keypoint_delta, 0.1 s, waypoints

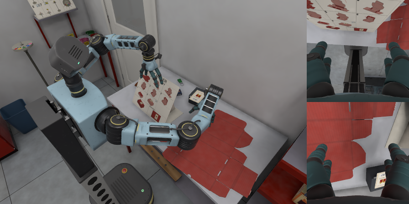R 211 853 724, -17 97 15, -73 -23 64, 112, tips 19 -66 131, 19 66 131, -19 66 131, -19 -66 131. L -68 655 853, 0 100 0, 69 0 -72, 112, tips 19 66 131, 19 -66 131, -19 -66 131, -19 66 131. Base. Camera 991, -6 70 71, 100 8 0

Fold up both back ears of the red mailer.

R503501497499500500499500500t500500500i500500500m500500500r500500500 L503500496500500500500499500 B496423502
